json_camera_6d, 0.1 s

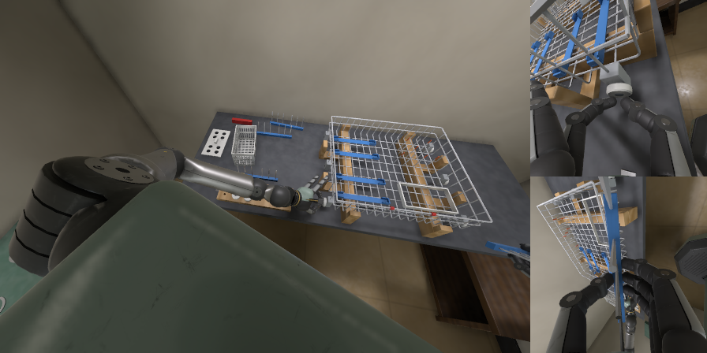R 611 183 409, -14 -14 98, -24 96 10, 9, tips 0 -15 145, 23 12 146, 0 12 147, -23 12 147. L 228 104 743, 77 16 61, -18 98 -4, 4, tips 0 12 143, 23 -101 130, 0 -10 144, -23 -101 130. Base. Camera 733, 1 -53 -85
{"right": {"position": [0.611, 0.183, 0.409], "rotation": [0.960, 0.225, 0.167, -0.243, 0.965, 0.099], "gripper": 0.009, "thumb": [0.000, -0.015, 0.145], "index": [0.023, 0.012, 0.146], "middle": [0.000, 0.012, 0.147], "ring": [-0.023, 0.012, 0.147]}, "left": {"position": [0.228, 0.104, 0.743], "rotation": [0.607, 0.078, -0.791, -0.175, 0.984, -0.037], "gripper": 0.004, "thumb": [0.000, 0.012, 0.143], "index": [0.023, -0.101, 0.130], "middle": [0.000, -0.010, 0.144], "ring": [-0.023, -0.101, 0.130]}, "base": [0.000, 0.000, 0.000]}

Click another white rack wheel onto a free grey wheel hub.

{"right": {"position": [0.615, 0.184, 0.410], "rotation": [0.959, 0.227, 0.171, -0.246, 0.964, 0.099], "gripper": 0.000, "thumb": [0.000, -0.003, 0.140], "index": [0.023, 0.004, 0.143], "middle": [0.000, 0.006, 0.145], "ring": [-0.023, 0.005, 0.144]}, "left": {"position": [0.251, 0.104, 0.739], "rotation": [0.591, 0.070, -0.803, -0.163, 0.986, -0.035], "gripper": 0.000, "thumb": [0.000, 0.010, 0.142], "index": [0.023, -0.093, 0.137], "middle": [0.000, -0.004, 0.143], "ring": [-0.023, -0.093, 0.137]}, "base": [0.000, 0.000, 0.000]}
